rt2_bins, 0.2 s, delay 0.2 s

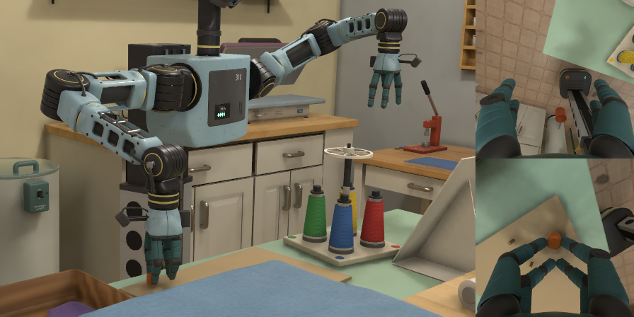R 295 -547 34, 0 -1 -100, -74 67 0, 18, tips 19 -18 131, 19 16 131, -19 10 130, -19 -6 130. L 449 298 316, 0 0 -100, 0 -100 0, 112, tips 19 66 131, 19 -66 131, -19 -66 131, -19 66 131. Base. Camera 1075 -1655 524, -48 86 -19, 87 49 3

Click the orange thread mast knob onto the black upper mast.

0 132 137 163 128 128 128 247 128 128 128 128 128 128 128 128 128 128 128 128 128 128 128 128 128 128 0 128 128 128 128 128 128 128 128 128 128 128 128 128 128 128
